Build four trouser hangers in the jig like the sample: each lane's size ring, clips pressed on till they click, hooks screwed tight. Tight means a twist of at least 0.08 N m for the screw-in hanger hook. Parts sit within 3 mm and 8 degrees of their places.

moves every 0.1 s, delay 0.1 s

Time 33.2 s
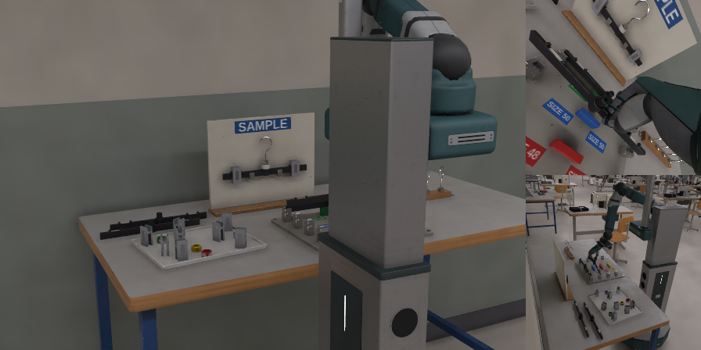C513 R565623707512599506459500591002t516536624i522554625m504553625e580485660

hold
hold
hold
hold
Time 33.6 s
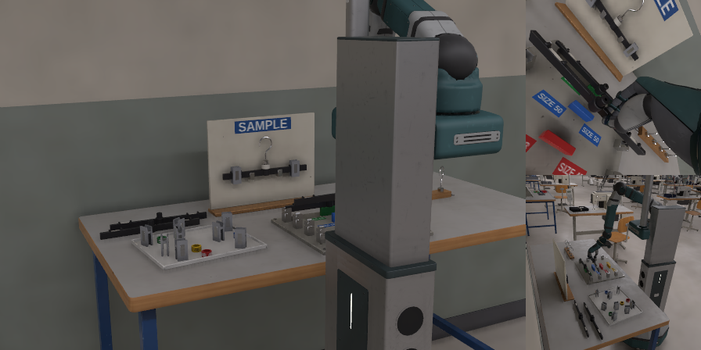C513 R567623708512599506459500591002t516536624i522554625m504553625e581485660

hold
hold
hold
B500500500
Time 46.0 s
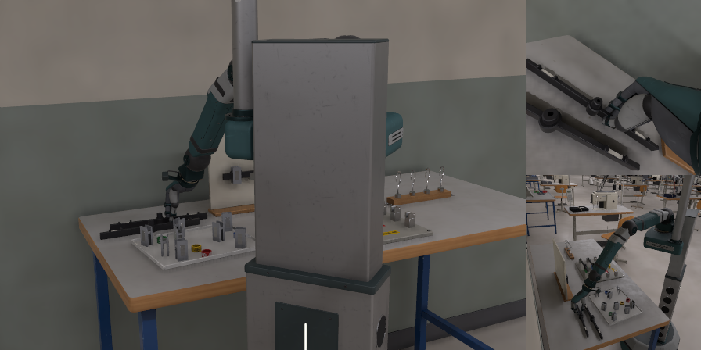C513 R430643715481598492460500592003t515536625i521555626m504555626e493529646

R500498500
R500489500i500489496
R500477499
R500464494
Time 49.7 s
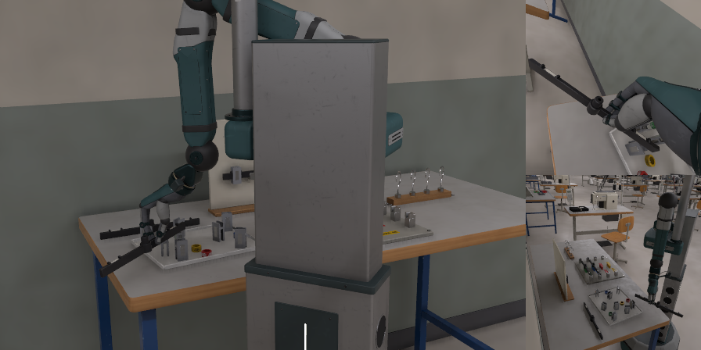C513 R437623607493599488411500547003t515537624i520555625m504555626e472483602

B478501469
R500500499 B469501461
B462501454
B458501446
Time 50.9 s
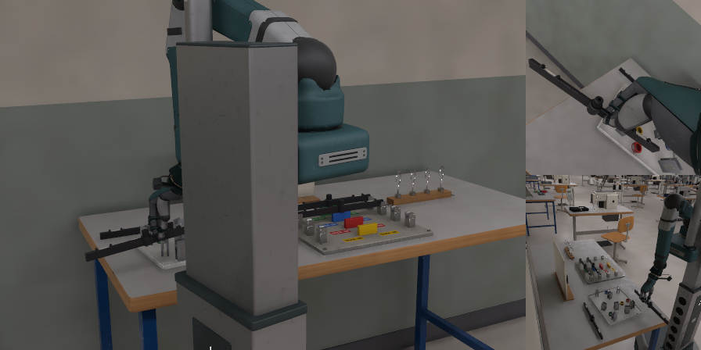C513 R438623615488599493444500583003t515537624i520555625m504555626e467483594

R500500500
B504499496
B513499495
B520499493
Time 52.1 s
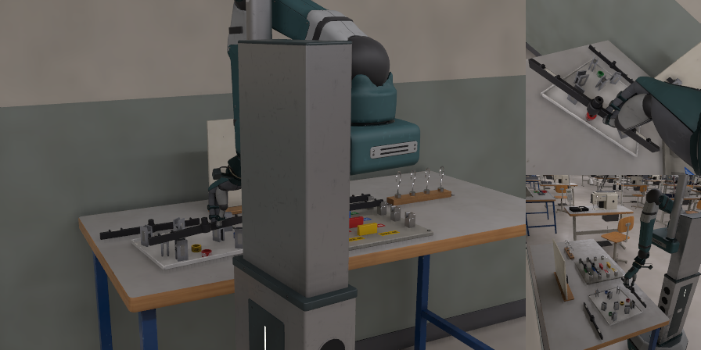C513 R479623642488599493451500587003t515537624i520555625m504555626e506483618

Rt499517494i500488495m501494497 B569499491
B570499488
B571499488
B571499488
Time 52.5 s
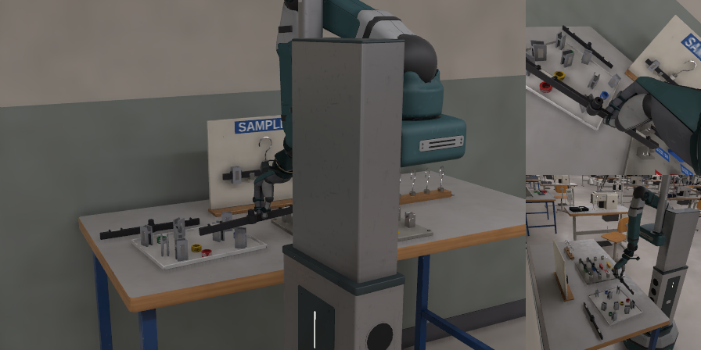C513 R509623658487599494454500589003t514537624i521555625m505555626e535483634

B570499488
B568499489
B566499490
B562499490
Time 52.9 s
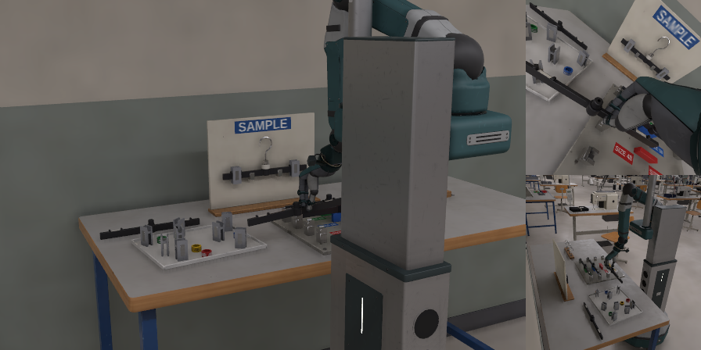C513 R539623674487599494457500590003t514537624i521555625m505555626e564483649

B557499490
B552499492
Rt501518494m500493497 B547499493
B540499494
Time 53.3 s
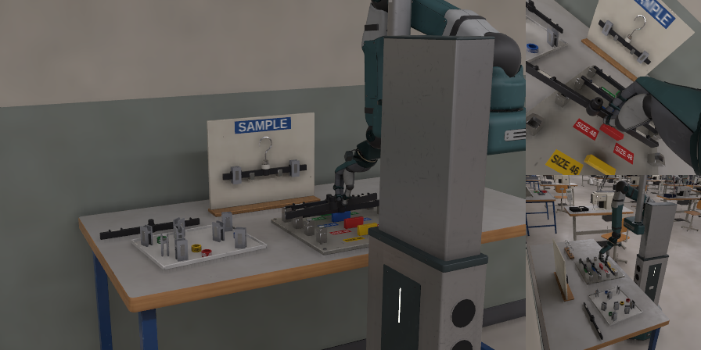C513 R563623685487599495460500591003t514537624i521555625m505555626e587483659

B533499495
B526500497
B518500499
B510500499
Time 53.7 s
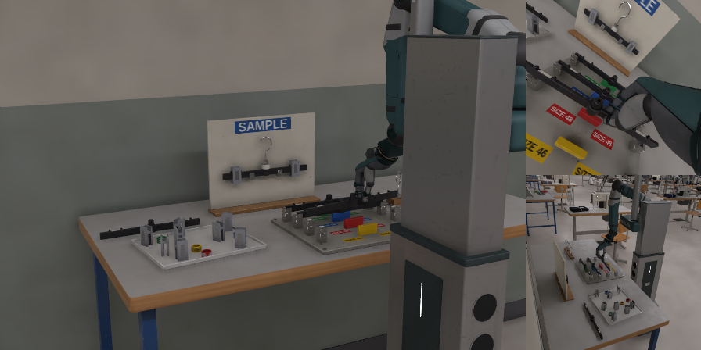C513 R575623691487599495461500592003t514537625i521555625m504555626e599483664

hold
hold
hold
hold
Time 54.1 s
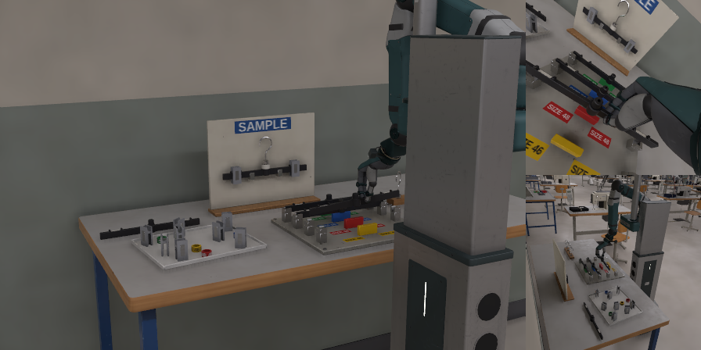C513 R575623691487599495461500592003t514537625i521555625m504555626e599483665

B500500500
hold
hold
hold
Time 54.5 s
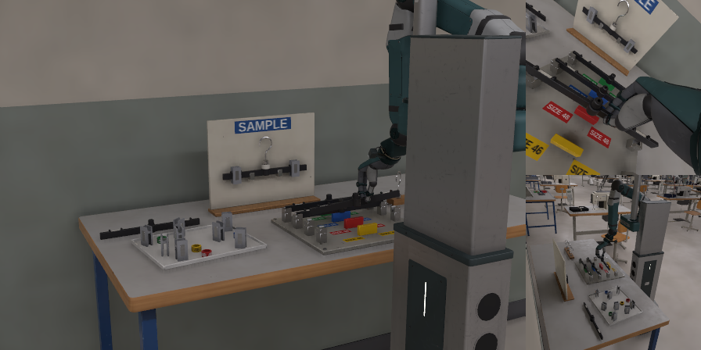C513 R575623691487599495461500592003t514537625i521555625m504555626e599483665

hold
hold
hold
R501500500t502518494
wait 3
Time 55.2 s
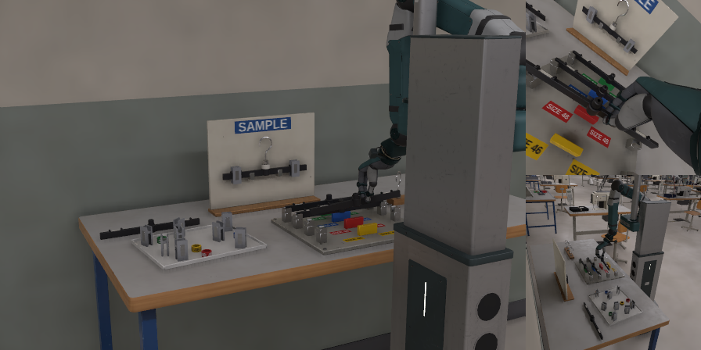C513 R575623691487599495461500592003t514537625i521555625m504555626e600483665

R498501503502500501500
R497504507503500501500
R499510505502500501500
R500515501
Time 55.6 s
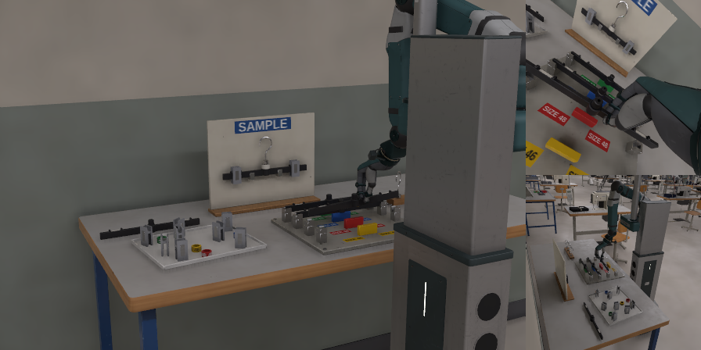C513 R575625693486599497460497592003t514537625i521555625m504555626e599486666

R500514500
R500511499
R499508499500499500500
R498506499
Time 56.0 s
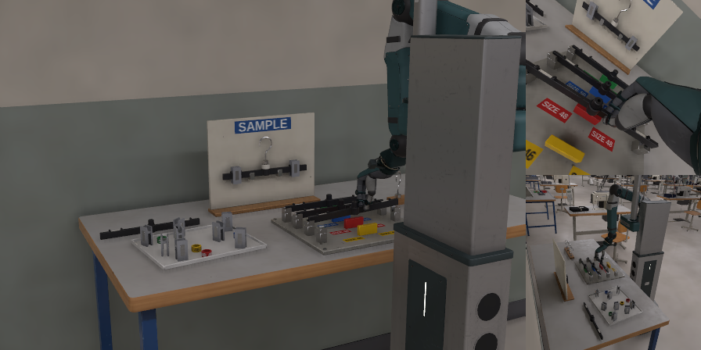C513 R574630693486599498460497592003t514537625i521555625m504555626e598491668

R499507499
R500508500
hold
hold
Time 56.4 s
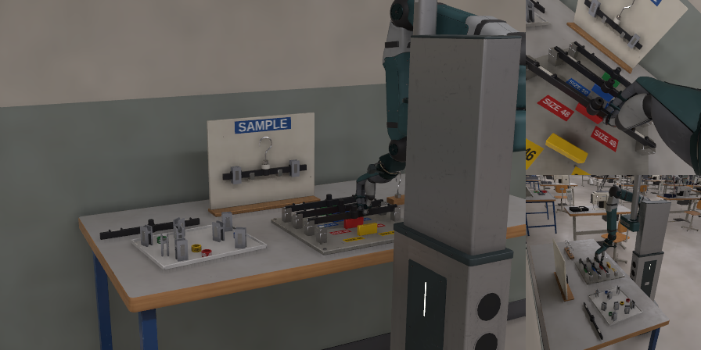C513 R574633693486599498460497592003t514537625i521555625m504555626e597494669

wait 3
Rt501509497i500495498m500496498
Rt501500500i500499500m500499500
Rt500498500i500502500m500502500
Rt500496500i500504500m500504500
Rt500491499i500510499m500510499
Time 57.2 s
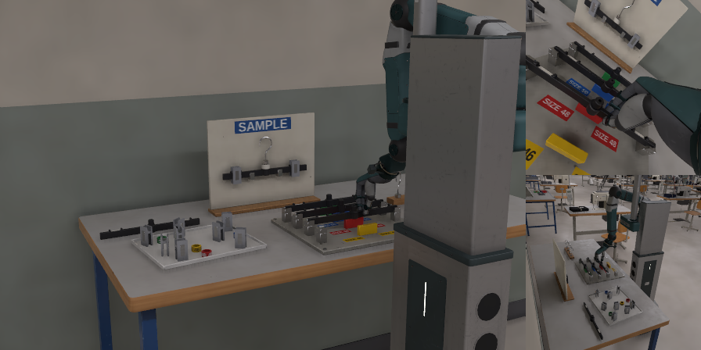C513 R574633693486599498460496592008t514535625i521557625m504558626e597494669

Rt501490499i500511500m500510499
Rt501494499i500507500
Rt500498500m500502500
hold
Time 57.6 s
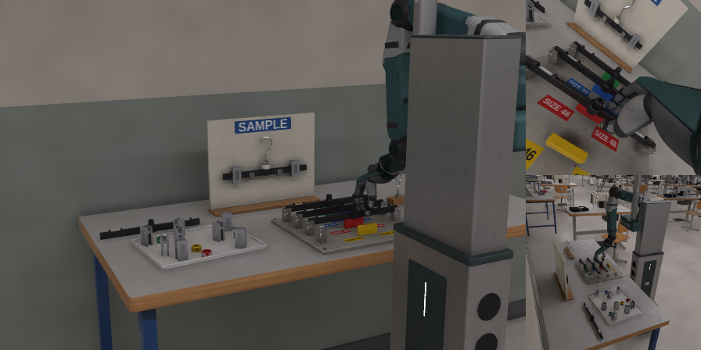C513 R574633693486599498460497592026t515526624i521567625m504567626e597494669

hold
R500496500
R500487500
R504479495500500500500
R511475486
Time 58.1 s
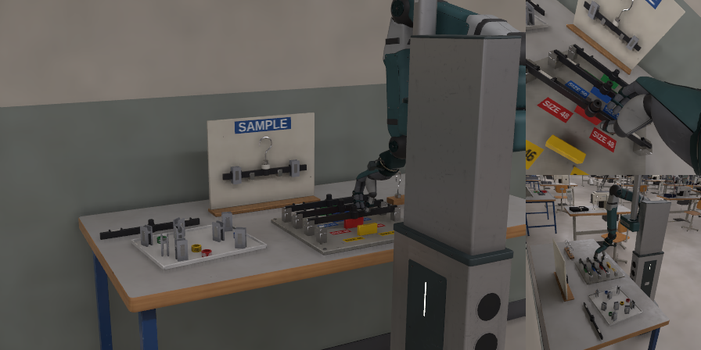C513 R575628692486599498460497592026t515526624i521567625m504567626e598489667

R506479494499500499500
R491490515499499498500
R477498534499499498500
R470500542
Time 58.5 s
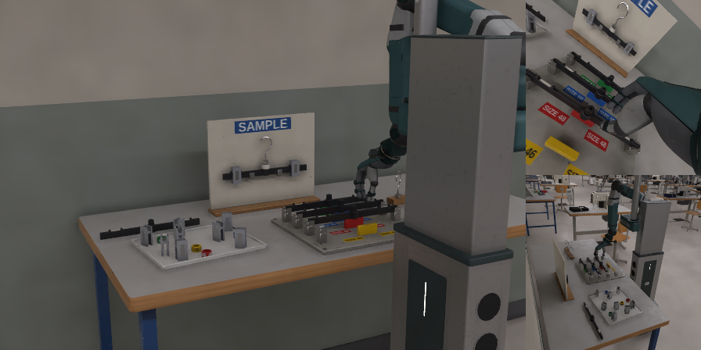C513 R572623697488599496459498591026t515526624i521567625m504567626e600484665

R468499544
R468499544500499500500
R468499544
R468500544500499500500
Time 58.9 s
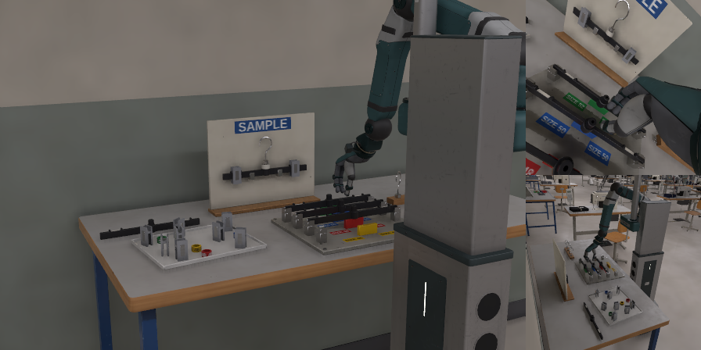C513 R558623717489599495458499591026t515526624i521567625m504567626e598489667

R468499544
R468499544
R468502543501499500500
R469507543
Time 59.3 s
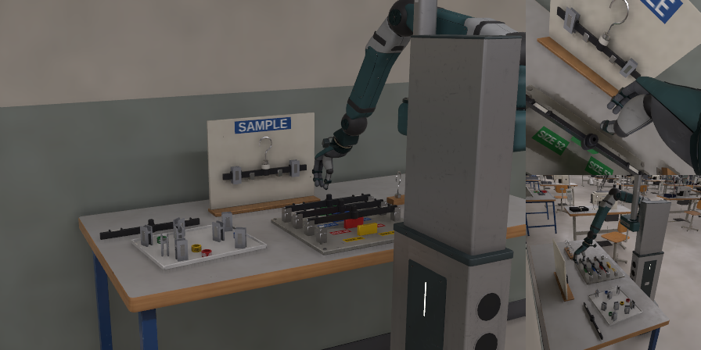C513 R544623736490599495457500590026t515526624i521567625m504567626e595501670

R475516535
R484526522
R493525511
R498513504
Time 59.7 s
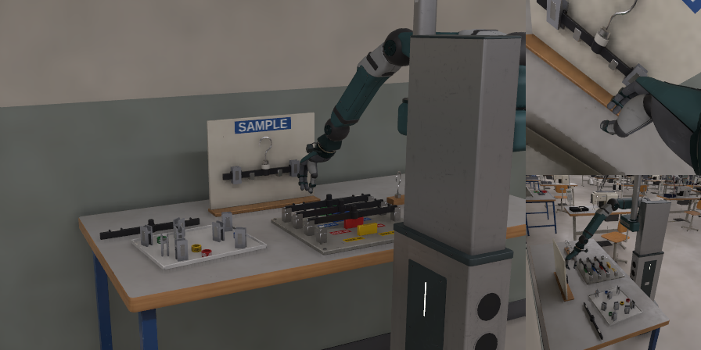C513 R537632747490599495457500590026t515526624i521567625m504567626e594520672

hold
R500501499500500500500
hold
hold
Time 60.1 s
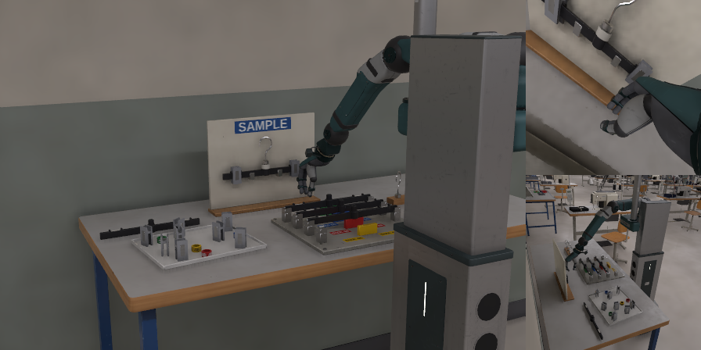C513 R536633747490599495457500590026t515526624i521567625m504567626e594521672

B498500500
B492500500
B484500500
B475500500
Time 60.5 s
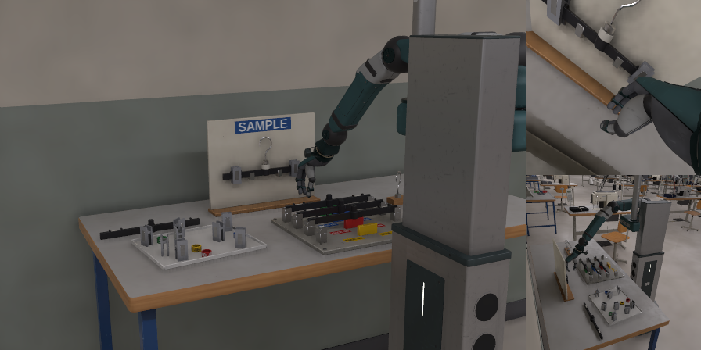C513 R533633746489599495457500590026t515526624i521567625m504567626e591521670

B466500500
B458500499
B452500499
B446500500
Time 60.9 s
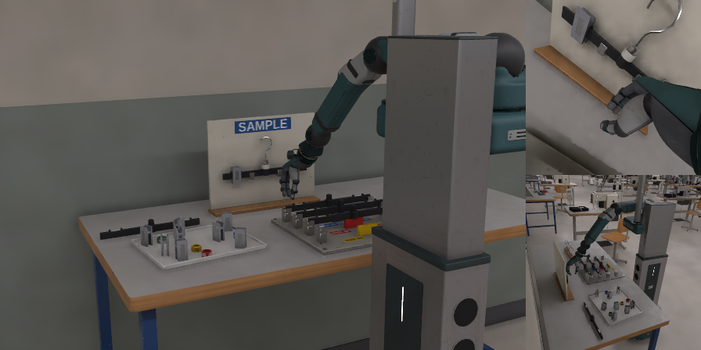C513 R517633739490599495457500590026t515526624i521567625m504567626e575521663

B440500500
B436500500
B433500500
B431500500
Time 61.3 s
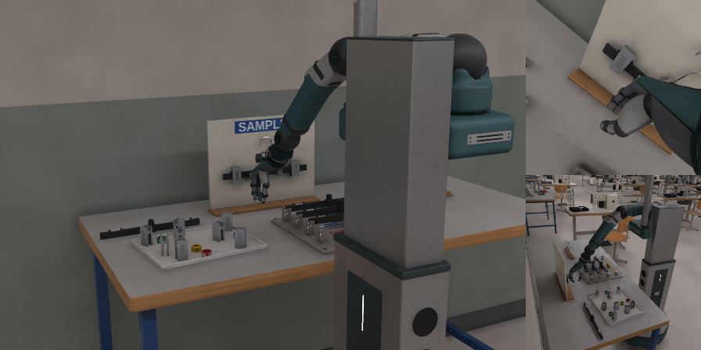C513 R492633728490599495457500590026t515526624i521567625m504567626e550521652

R501499500 B430500500
B430500500
B431500500
B434500500
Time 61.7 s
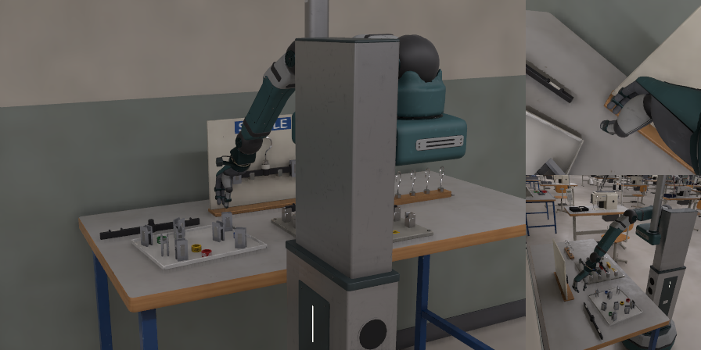C513 R464633716490599495457500590026t515526624i521567625m504567626e522521640

B438500501
B442500501
B447500500
B454500500
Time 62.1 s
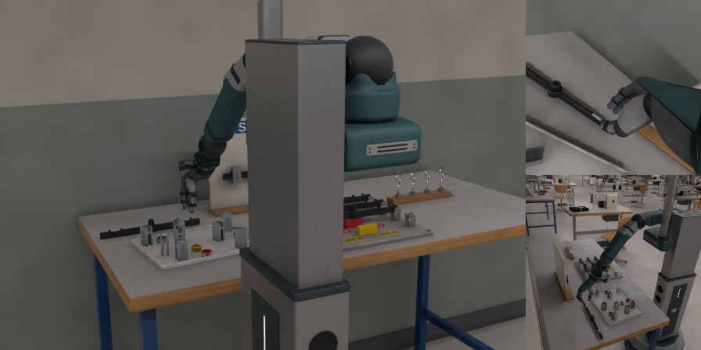C513 R441633705490599495457500590026t515526624i521567625m504567626e498521630

B461500500
B469500500
B477500500
B486500500
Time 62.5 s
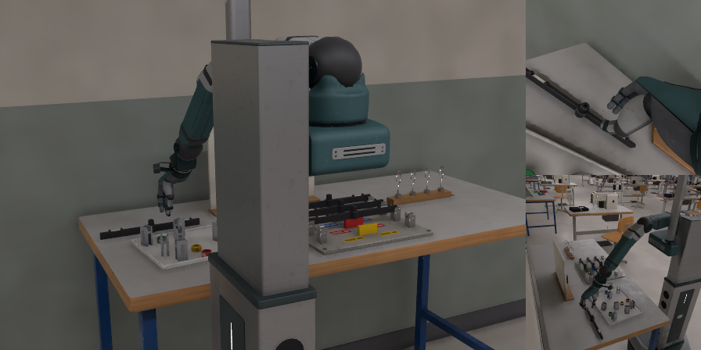C513 R427633700490599495457500590026t515526624i521567625m504567626e485521624

hold
hold
hold
hold
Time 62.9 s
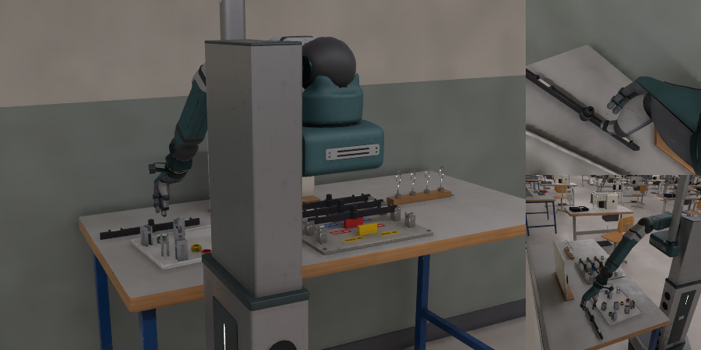C513 R427633699490599495457500590026t515526624i521567625m504567626e484521624

hold
hold
hold
hold
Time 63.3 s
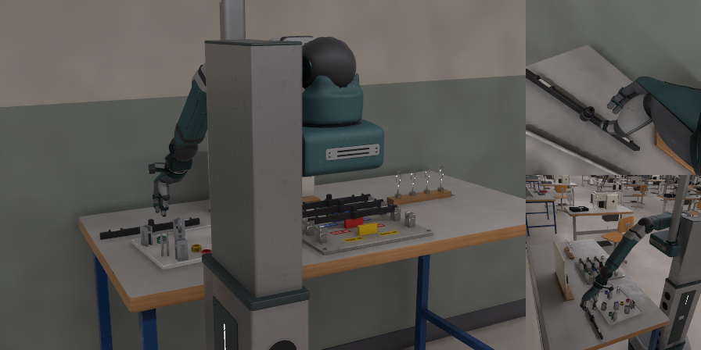C513 R427633699490599495457500590026t515526624i521567625m504567626e484521624

hold
R501514499
R501527499
R501528499
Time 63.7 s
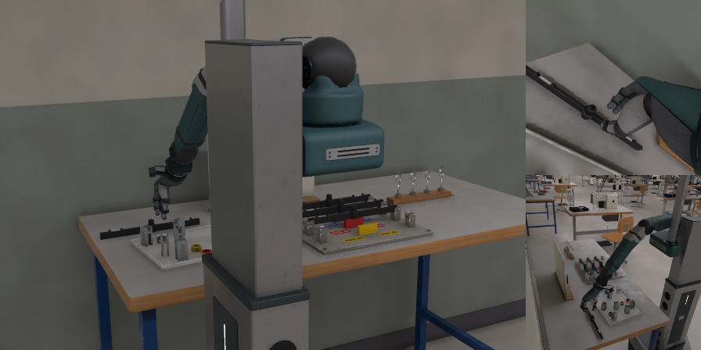C513 R427638699490599495457500590026t515526624i521567625m504567626e484527624

R500520500
R500510500
hold
hold
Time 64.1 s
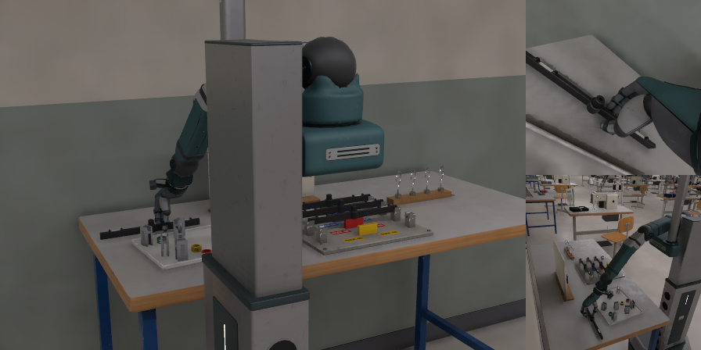C513 R427644699490599495457500590025t515526624i521567625m504567625e485533623

Rt500506500i500496500m500495500
hold
Ri500496500m500494500
Rt500504500i500496500m500495500
Rt500504500i500496500m500495500
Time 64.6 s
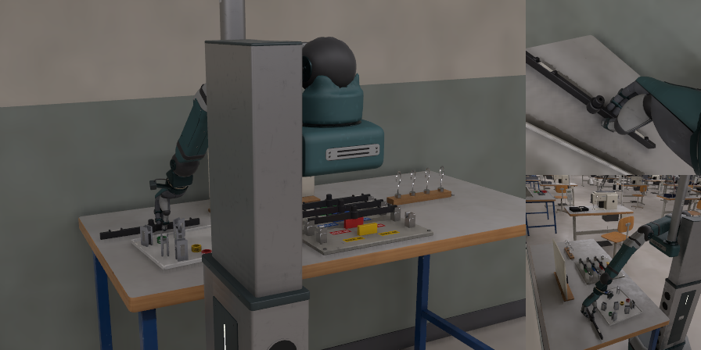C513 R427644699490599495457500590015t515532624i521563625m504561626e485533623

Rt500504500i500496500m500495500
Rt500504500i500496500m500495500
Rt500505500i500495500m500494500
Rt500499500i500495500m500500499
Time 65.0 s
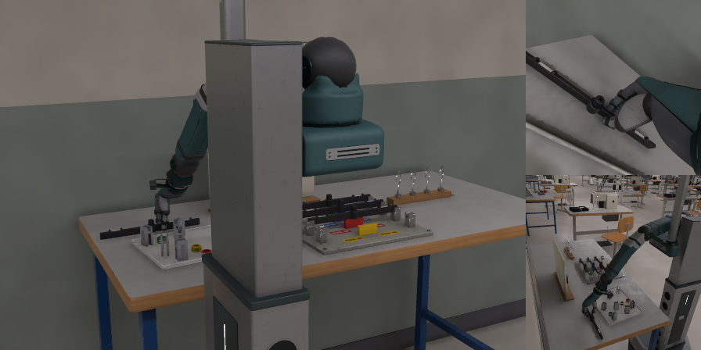C513 R427644699490599495457500590006t515536625i521558625m504556626e485532623

Ri500495500
Rt501506498i500498499m500496498
Rt501514496i500495497m500494498
Rt502520494i499492496m500493498
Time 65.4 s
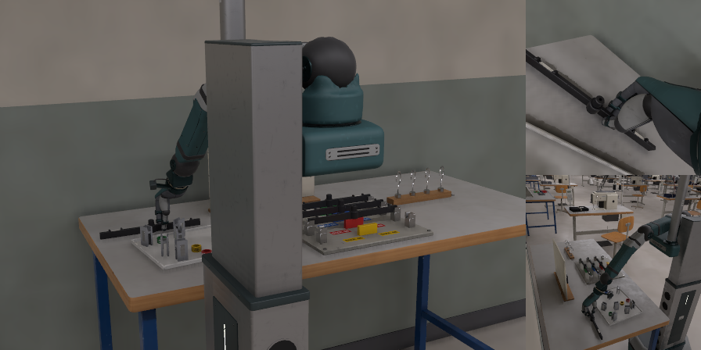C513 R427644699490599495457500590005t515535625i521555625m504555625e485533623

R500500500t502520493i499490496m500493497
R500498500
R500489500m501492497
R500477499
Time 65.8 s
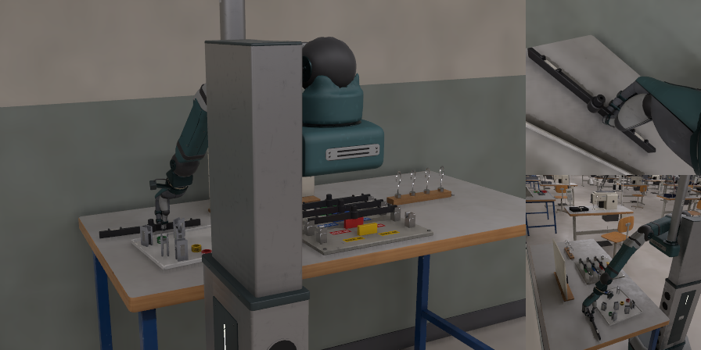C513 R427643699490599495457500590003t515537624i521555625m503554625e484530623

R503463497
R506455492
R514457482
R523466471500499499500
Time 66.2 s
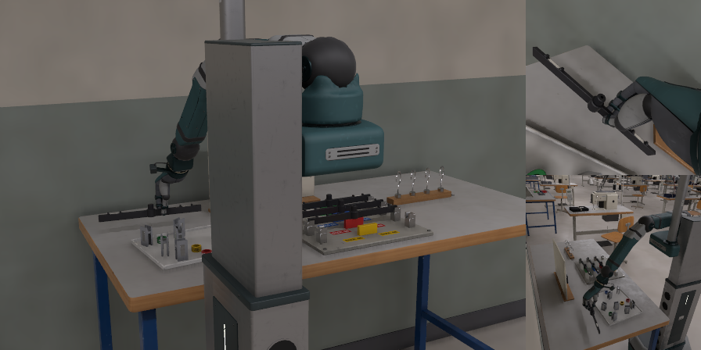C513 R429627697489599496457499590002t516537625i521556625m504554626e485509623

R530479463500498498500
R534491458500498498500t500518493
R536498456500498498500
R536500455500498498500
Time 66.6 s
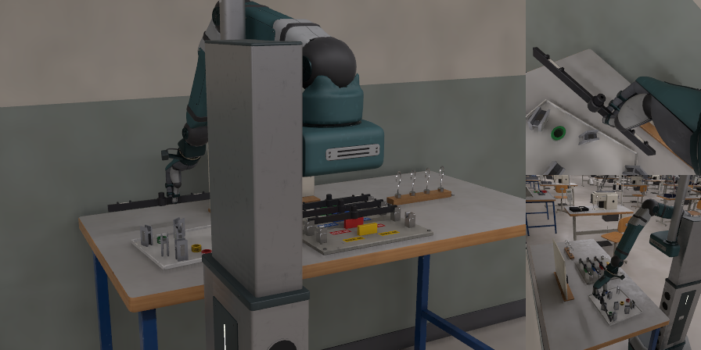C513 R442619680491600497455499589002t516537624i521556625m504554626e488490620

R536500455500498497500
R536500455500498497500
R536501455500498497500
R535501456500498497500
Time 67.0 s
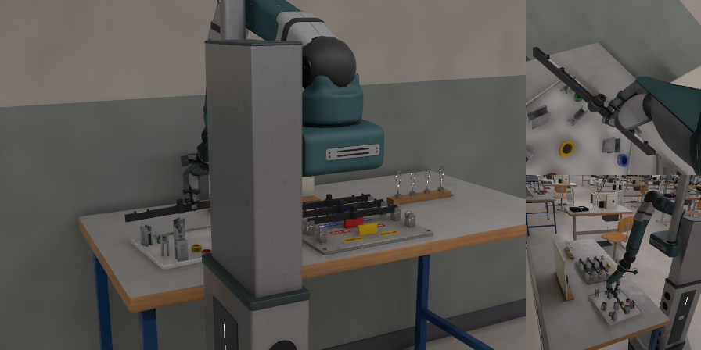C513 R457619661495600498452499588002t516537624i521556625m504554626e491482617

R532501460501498498500
R526500467501498498500
R515500481
R505501493t499517494m501492496
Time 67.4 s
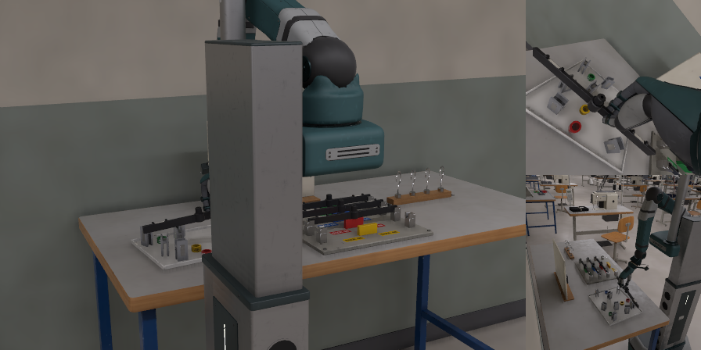C513 R470619645498600499450499586002t516537624i521556625m504554626e492479616

hold
hold
B501500499
R500499500 B506500497
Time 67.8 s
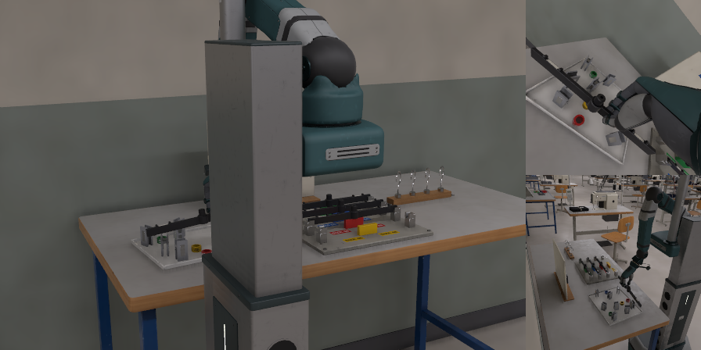C513 R470620644498600499450500586003t515537625i521555625m505554626e493479617

B516500492
B528500486
B539499481
B548499477
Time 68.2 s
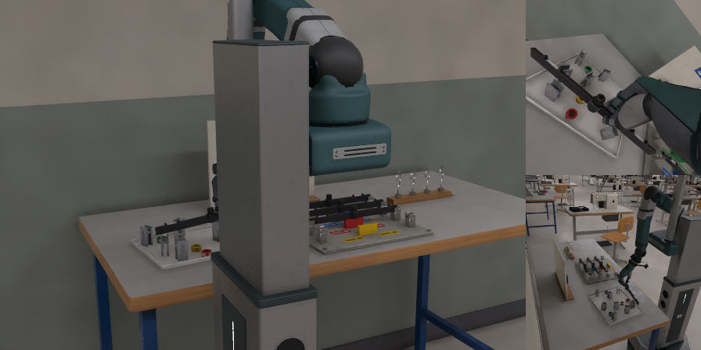C513 R481620649498600499452500588003t515537625i521555625m505554626e506479622

B556499474
B561498471
B564498469
Rm500491495 B565498470
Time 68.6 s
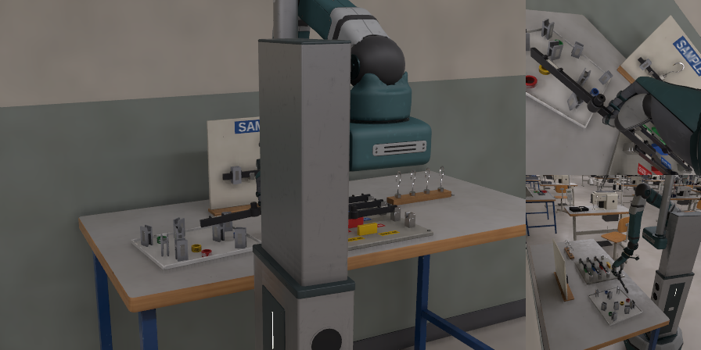C513 R513620661498600499460500592002t515537625i521555625m505554626e536479632

B564498470
B560498472
B555499475
B547499479
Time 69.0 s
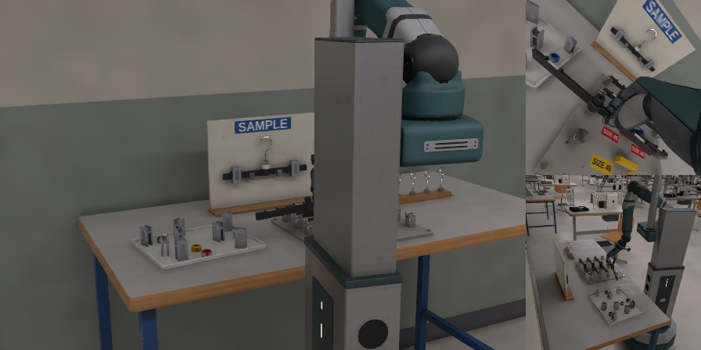C513 R549620671498600499468500595002t515537625i521555625m505553625e568479639

B537499482
B526500487
B514500494
B508500500
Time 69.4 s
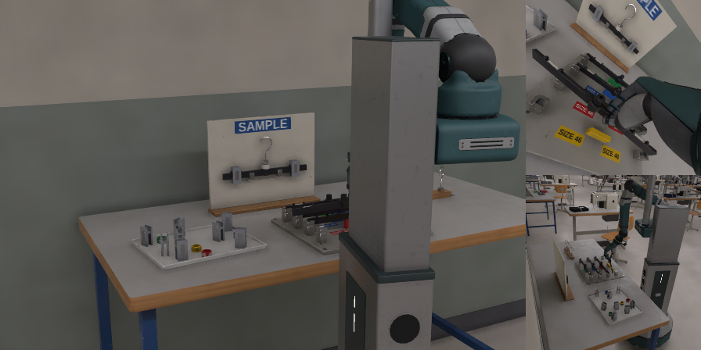C513 R568620674497600499473500596002t515537625i521555625m505553625e583479642

B515500510
B529500522
R503500501 B542501532
B550502538
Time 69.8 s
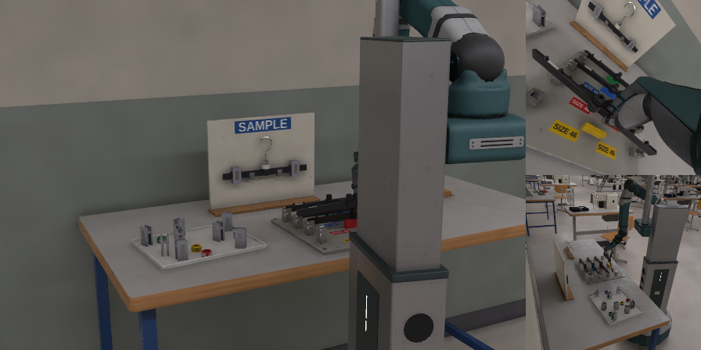C513 R572620675498600499469500595002t515537625i521555625m505553625e590479644

B550502538
B542501531
B530501521
B514500511
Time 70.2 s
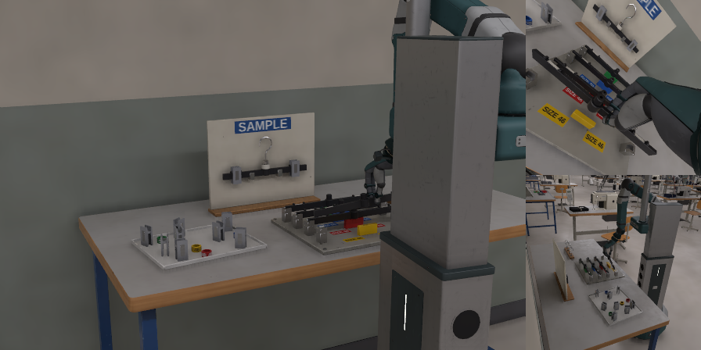C513 R581620677498600499459500591002t515537625i521555625m505553625e601479647

hold
hold
hold
R502499500
